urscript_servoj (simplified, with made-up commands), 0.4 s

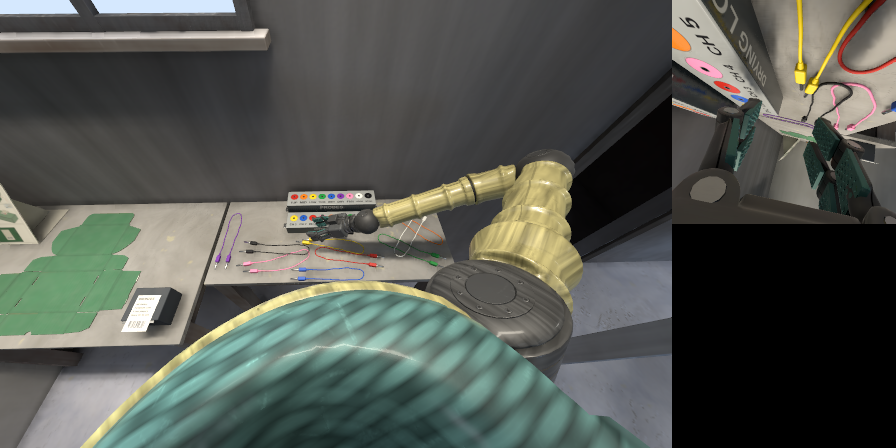R joints 60 74 77 124 -17 14 81, 595 -225 90, 61 61 -51, -71 71 0, 60. Torso joints 821. Base. Head -30 54. Camera 113 -38 840, 50 -29 -81, -51 -86 0
servoj([1.0524, 1.2834, 1.3389, 2.1696, -0.2977, 0.2400, 1.4130])
rq_move(119)
set_torso([0.821])
set_base([0.000, 0.000, 0.0000])
set_head([-0.5316, 0.9499])

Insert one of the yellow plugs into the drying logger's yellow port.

servoj([1.2519, 1.2242, 1.1298, 2.1213, -0.0263, 0.1825, 1.1501])
rq_move(201)
set_torso([0.823])
set_base([0.000, 0.000, 0.0001])
set_head([-0.5288, 0.9481])
